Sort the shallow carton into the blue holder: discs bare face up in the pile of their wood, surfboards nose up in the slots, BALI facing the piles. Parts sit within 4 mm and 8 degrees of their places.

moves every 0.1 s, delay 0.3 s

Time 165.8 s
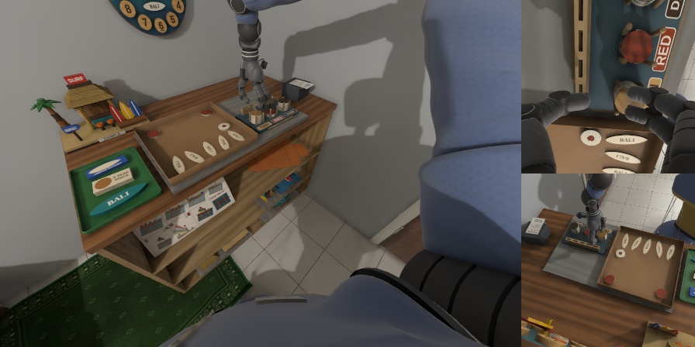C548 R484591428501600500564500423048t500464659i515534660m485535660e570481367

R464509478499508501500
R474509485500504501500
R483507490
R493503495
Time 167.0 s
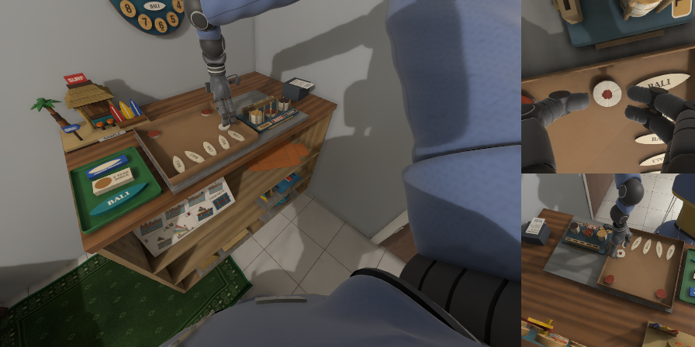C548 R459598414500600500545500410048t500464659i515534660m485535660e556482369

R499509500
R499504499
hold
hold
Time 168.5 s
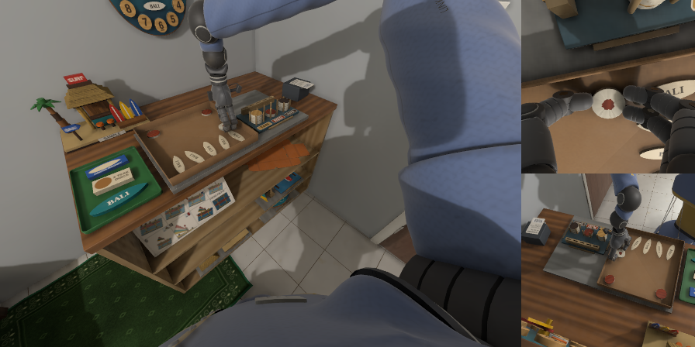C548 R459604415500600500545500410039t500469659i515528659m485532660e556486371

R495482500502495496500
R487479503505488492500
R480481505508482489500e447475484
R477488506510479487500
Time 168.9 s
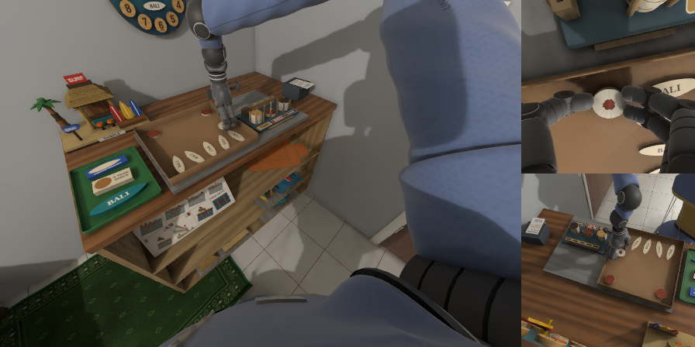C548 R459600415502600501547500412037t500469659i515526659m485533661e553483369

R478493505511478487500
R479496505512478488500
R480497505514478489500
R479496505515478491500
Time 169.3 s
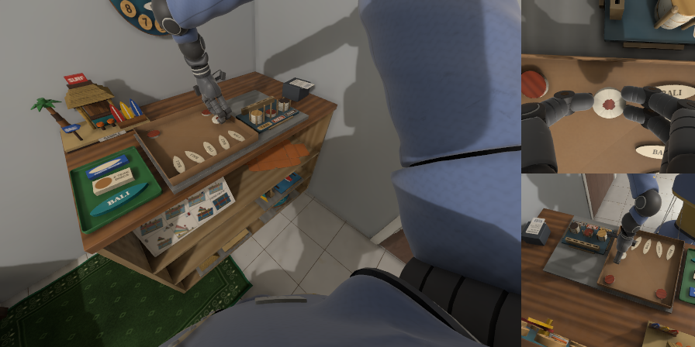C548 R451595419516597516571500429037t500469659i515526658m485533661e531473362

R479496504515478492500
R479497504516478493500
R479497504516478495500
R480497504516478496500e495499497
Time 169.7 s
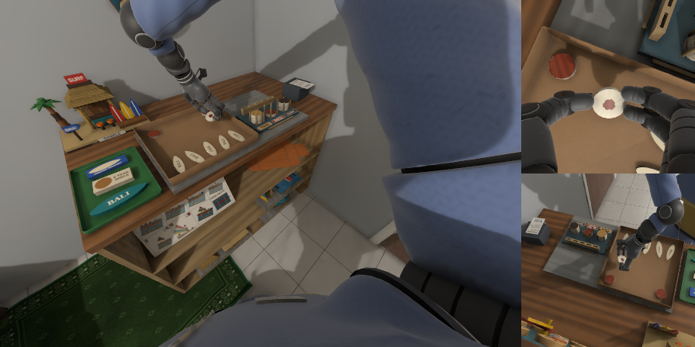C548 R444594422520590538588500453037t500469659i515526658m485533661e520469357

R481497504517478497500e503504504
R482498504518478499500
R482498504517477501500e513506509
R482498504517477502500e524515519
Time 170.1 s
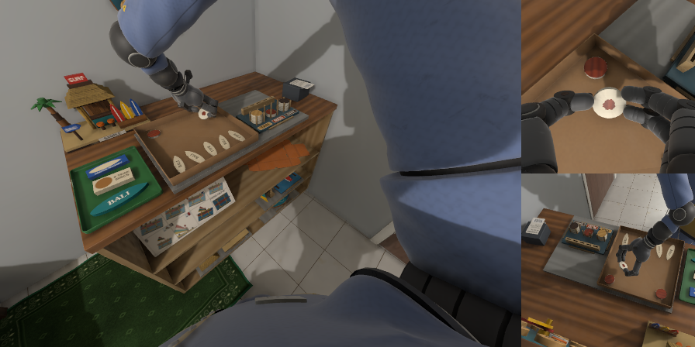C548 R434593426508575565599499488037t500469659i515526658m485533661e514466353

R483498505517477503500e533523526
R484499505517478504500e542529530
R485499505515479506500e549531530
R487499504513481507500e554534529
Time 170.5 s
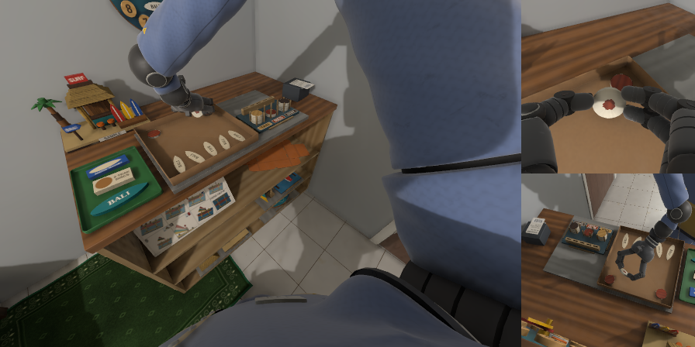C548 R425592429483557580598499521037t500469659i515526658m485533661e522470358

R488498504512482506500e556536527
R490499505510484506500e552536523
R491500505509486507500e543531517
R491501505508486507500e534528513
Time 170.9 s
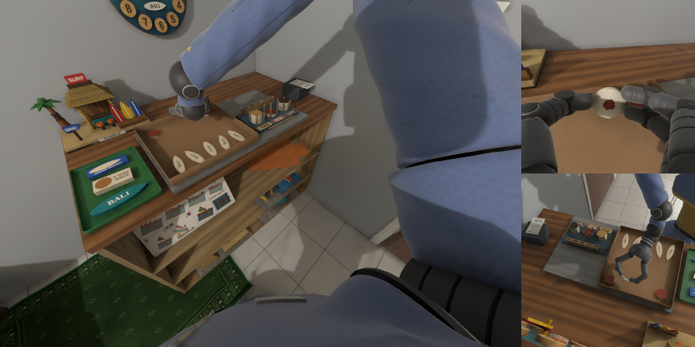C548 R418592431456539581588499548037t500469659i515526658m485533661e542483369

R491504506507488506500e525530513
R491509508505492505500e518537515
R493513507502495503500e509533512
R496512506e503520507
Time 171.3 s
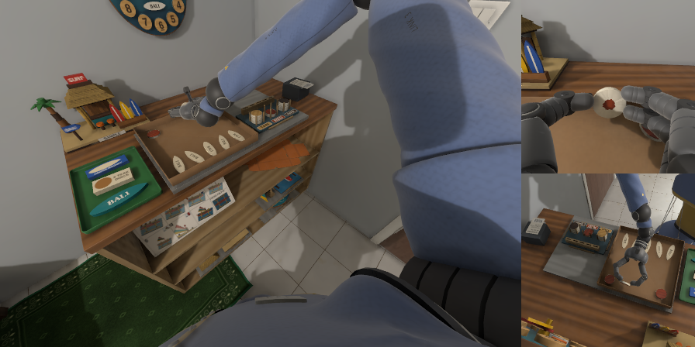C548 R413592433440526576578499563037t500469659i515526658m485533661e555495375

R497506502e499511504
R498502499
hold
hold
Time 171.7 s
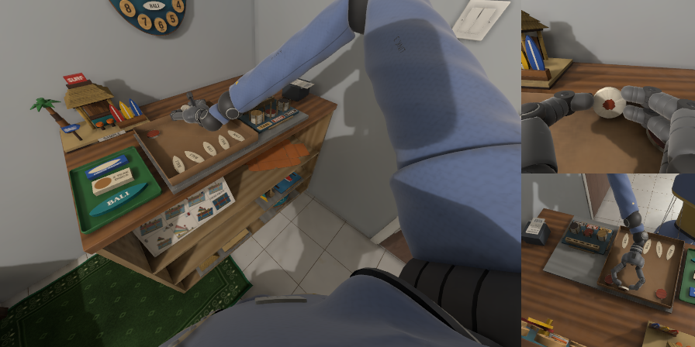C548 R411597436436523573575500566037t500469659i515526658m485533661e557503378

hold
Rt500504499m500494498
Rt500501499m500498499
Rt500499500i500501500m500501500
Rt500498500i500502500m500502500
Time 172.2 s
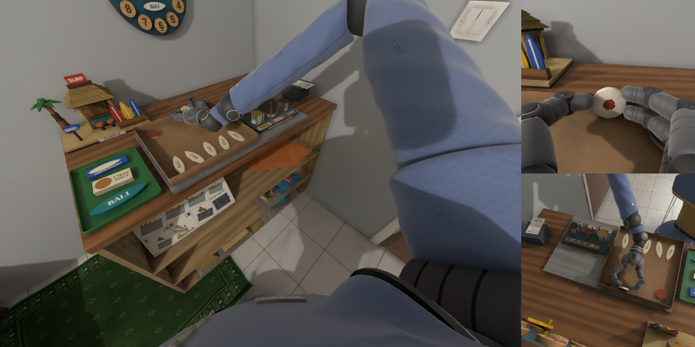C548 R411598436436523573575500566037t500469659i515526658m485533661e557504378

Rt500496500i500504500m500504502
Rt500495500i500507501m500502500
hold
hold
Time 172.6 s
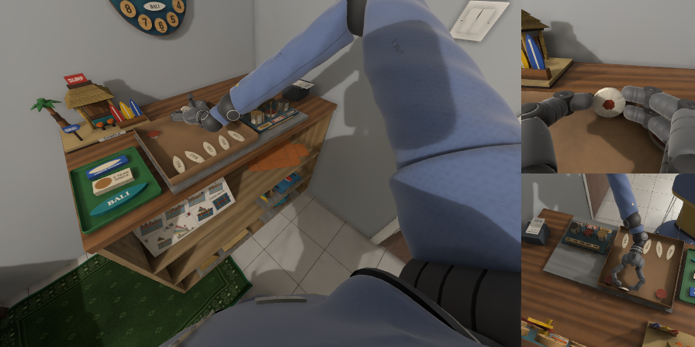C548 R411598436436523573575500566041t500467659i515528659m485534661e557504378

Ri500502501
hold
Ri500501501
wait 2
R499491501
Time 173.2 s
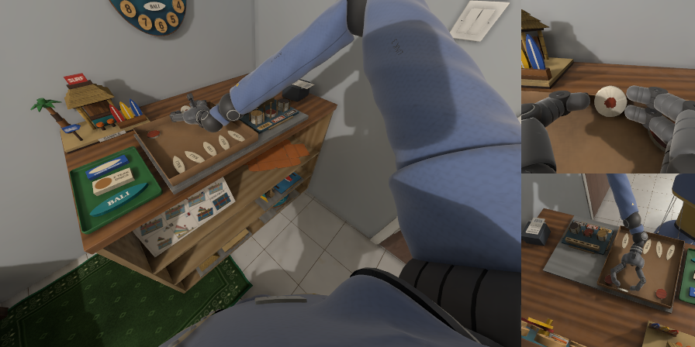C548 R411598436436523573575500566048t500464659i515534660m485535661e557504378

R498484504
R493482510
R486484516
R478490517
R474496513
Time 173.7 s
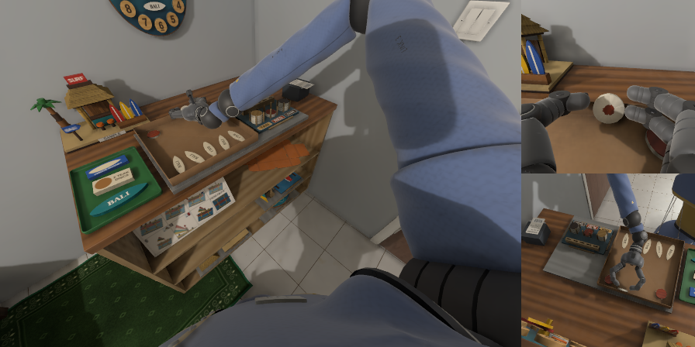C548 R410593439436523573575500566048t500464659i515534660m485535661e557502378

R475500498
R481500485
R495500480499500499500
R506500482497500497500
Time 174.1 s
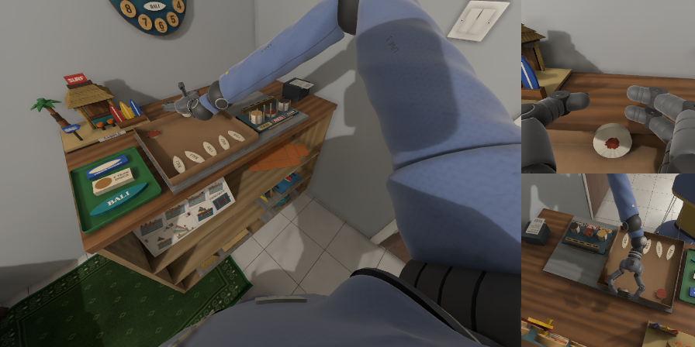C548 R400591443436523573575500566048t500464659i515534660m485535661e550503378

R510498486493500494500e508490496
R509499487489500490500
R508498489487500488500
R508499490486501487500
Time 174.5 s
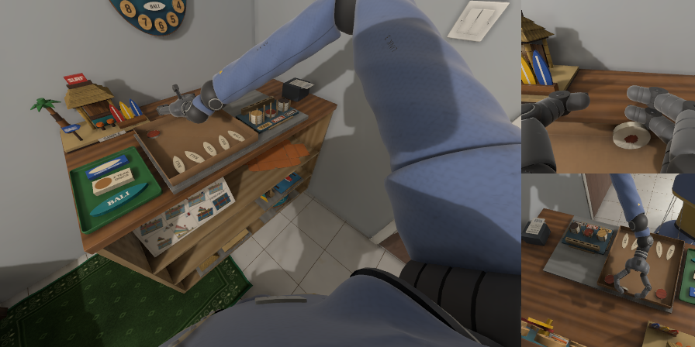C548 R401592436437529572575500566048t500464659i515534660m485535661e551501377

R508499494485501486500
R506499497485501486500
R505499500485502487500
R504499501485502487500
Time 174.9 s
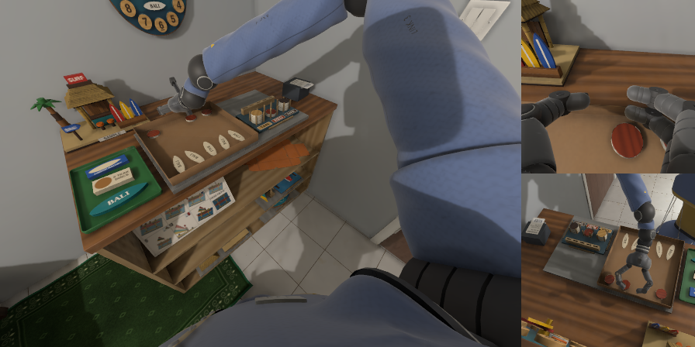C548 R405592432444553564575500566048t500464659i515534660m485535661e551493374

R505500501485502486500
R505499501485502487500
R504499500485502487500e471493494
R505500501485502487500e468495494
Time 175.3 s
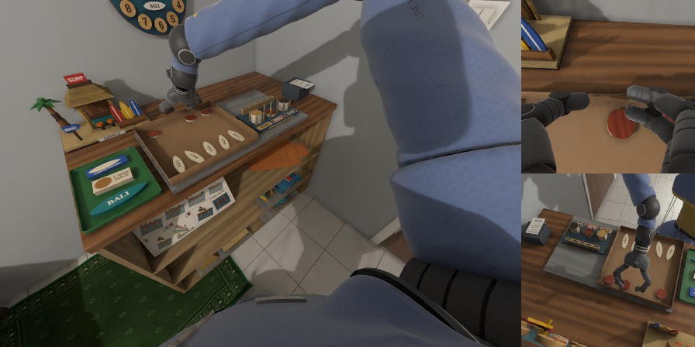C548 R408593433458575550577500564048t500464659i515534660m485535661e544487371

R504501500485502487500
R505501500485502487500
R505501500485501488500
R505501501485501488500
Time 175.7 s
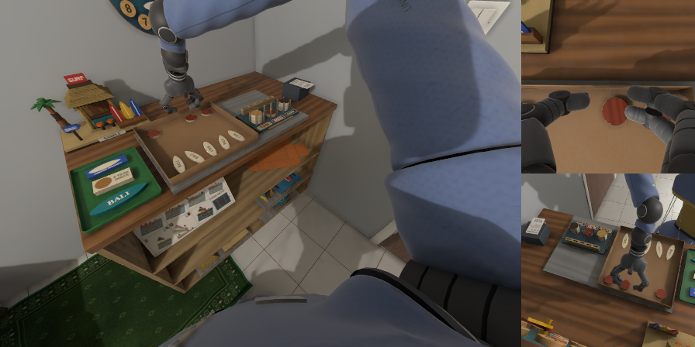C548 R411594433474591532579500562048t500464659i515534660m485535661e532484369

R505501501486502488500
R504501499487502489500
R504501499490501491500
R502500500494500494500
